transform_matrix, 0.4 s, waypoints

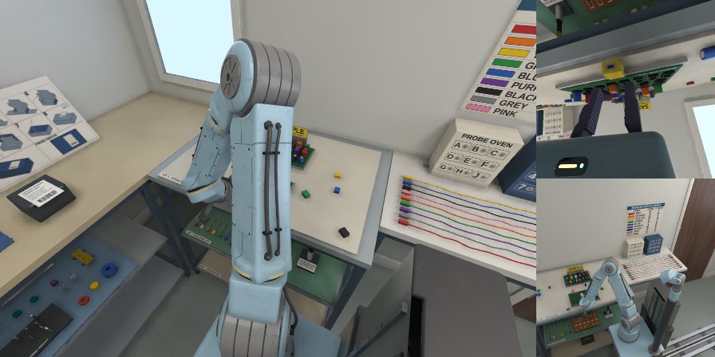R 316 -307 57, 0 -60 -80, 100 -2 1, 33. Base. Head -63 43. Camera -22 111 626, 33 -65 -68, -89 -45 0
matrix: 0.019 1.000 -0.001 0.316 0.799 -0.016 -0.601 -0.307 -0.601 0.011 -0.799 0.057; gripper: 0.033
base: 0.000 0.000 0.000
head: -1.099 0.751

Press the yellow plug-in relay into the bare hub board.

matrix: 0.009 1.000 -0.001 0.316 0.797 -0.007 -0.604 -0.307 -0.604 0.004 -0.797 0.039
